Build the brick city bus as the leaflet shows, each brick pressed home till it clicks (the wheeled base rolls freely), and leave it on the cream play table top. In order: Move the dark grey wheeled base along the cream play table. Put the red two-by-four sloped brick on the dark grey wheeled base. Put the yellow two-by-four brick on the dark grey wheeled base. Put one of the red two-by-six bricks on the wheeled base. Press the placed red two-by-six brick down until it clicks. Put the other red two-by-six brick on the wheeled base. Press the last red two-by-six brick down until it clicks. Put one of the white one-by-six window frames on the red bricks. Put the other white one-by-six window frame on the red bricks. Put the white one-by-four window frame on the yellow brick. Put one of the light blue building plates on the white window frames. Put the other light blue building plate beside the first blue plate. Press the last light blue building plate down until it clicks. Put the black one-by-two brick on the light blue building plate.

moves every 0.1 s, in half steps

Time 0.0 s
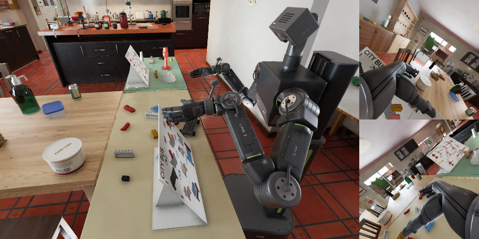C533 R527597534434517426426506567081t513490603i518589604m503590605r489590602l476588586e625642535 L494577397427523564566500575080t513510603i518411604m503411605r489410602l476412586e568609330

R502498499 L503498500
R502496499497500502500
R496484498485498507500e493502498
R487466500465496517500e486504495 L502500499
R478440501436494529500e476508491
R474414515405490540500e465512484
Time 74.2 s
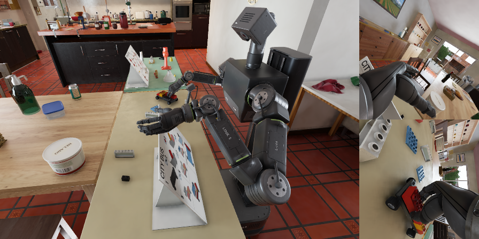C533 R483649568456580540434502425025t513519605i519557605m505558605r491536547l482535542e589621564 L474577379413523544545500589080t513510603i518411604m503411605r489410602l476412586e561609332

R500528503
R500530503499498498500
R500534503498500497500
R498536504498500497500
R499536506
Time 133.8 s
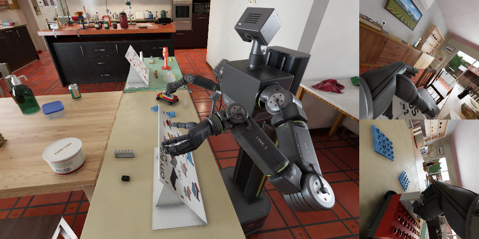C533 R478644558448579531426476437000t510531603i518538604m505542604r491536547l482535543e586631546 L493578355406523525525500597080t513510603i518411604m503411605r489410602l476412586e588609328

hold
hold
hold
hold
R498524507499500498500
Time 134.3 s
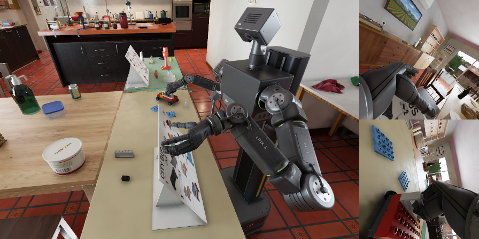C533 R478644558448579531426476437000t510531603i518538604m505542604r491536547l482535543e586631546 L493577355406523525525500597080t513510603i518411604m503411605r489410602l476412586e588609328

R498522507t504519492i498492496m499492496
R498518507t501505499i500498499m500498499
R498514507t500499500i500501500m500501500
R498510507t500499500i499502500m501501500
R499504506t500499499i500503500m500502499
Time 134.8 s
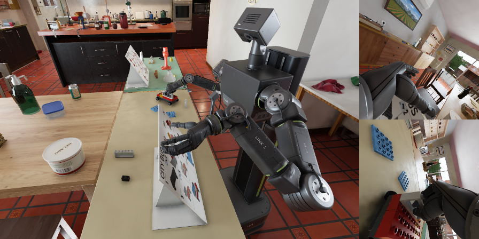C533 R478644558448580531426476437000t510529604i518539604m505544604r491536547l482535543e586631546 L492578356406523525525500597080t513510603i518411604m503411605r489410602l476412586e588609328

R500502503t500498499i500503500m500502499
R500496503t501493500i501513502m500508500r500500501l500500501
Rt502488501i501517501m500515501r500497503l501497503
Ri501519500m500514501r500499504l500499503
Rt502495501i500511500m500509501r500499506l501498505
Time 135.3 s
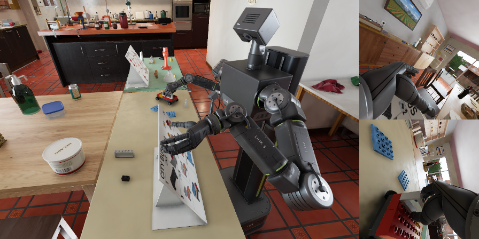C533 R477644558448580531426476437027t511518604i519558605m505559605r491535550l482533545e586631547 L492577356406523525525500597080t513510603i518411604m503411605r489410602l476412586e588609328

R502496499i500505500r500500505
R502488499r500499504l501499503
R501474502
R500456503l500500501
R495444506500498500500r500500501
